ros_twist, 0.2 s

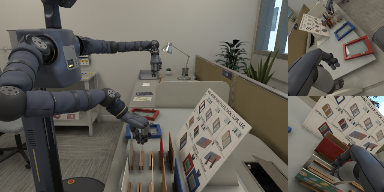R 500 -258 131, 10 0 -100, 99 8 10, 0, tips 15 39 126, 25 54 127, 6 54 126, -10 40 66, -22 39 60. L 503 445 266, 0 0 -100, -16 99 0, 32, tips 15 -23 124, 24 -70 125, 7 -71 126, -10 -40 66, -21 -39 59. Base. Camera 600 -990 541, -11 95 -29, 99 11 -1

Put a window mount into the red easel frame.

right_twist: {linear: {x: -0.001, y: 0.006, z: 0.116}, angular: {x: 0.00, y: 0.00, z: 0.00}}
right_gripper: {position: 0.000}
right_thumb: {thumb_x: 0.005, thumb_y: 0.065, thumb_z: -0.023}
right_index: {index_x: -0.008, index_y: -0.035, index_z: -0.007}
right_middle: {middle_x: 0.000, middle_y: -0.004, middle_z: -0.012}
right_ring: {ring_x: 0.000, ring_y: 0.005, ring_z: -0.010}
right_little: {little_x: 0.004, little_y: 0.000, little_z: -0.010}
left_twist: {linear: {x: 0.000, y: 0.000, z: 0.000}, angular: {x: 0.00, y: 0.00, z: 0.00}}
left_gripper: {position: 0.032}
left_thumb: {thumb_x: 0.000, thumb_y: 0.000, thumb_z: 0.000}
left_index: {index_x: 0.000, index_y: 0.000, index_z: 0.000}
left_middle: {middle_x: 0.000, middle_y: 0.000, middle_z: 0.000}
left_ring: {ring_x: 0.000, ring_y: 0.000, ring_z: 0.000}
left_little: {little_x: 0.000, little_y: 0.000, little_z: 0.000}
cmd_vel: {linear: {x: 0.000, y: 0.000}, angular: {z: 0.00}}
